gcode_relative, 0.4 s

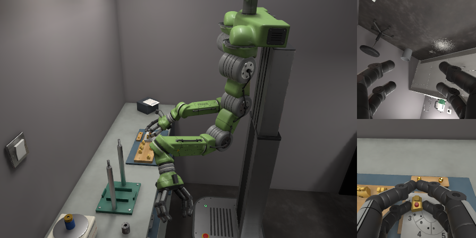R 516 -96 853, 80 6 -59, 8 -100 0, 0, tips 18 -6 146, 18 6 146, -18 15 147, -18 -15 146. L 285 611 956, -30 70 -65, -78 -57 -26, 66, tips 18 41 147, 18 -41 147, -18 -41 147, -18 41 147. Base. Camera 228 1288 1711, 7 -87 -48, -100 -9 1

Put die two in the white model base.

T1 G91 G1 X3.1 Y0.4 Z-1.4 A0.2 B0.8 C0.0 S0.0
T2 G91 G1 X0.0 Y0.0 Z0.0 A0.0 B0.0 C0.0 S66.2
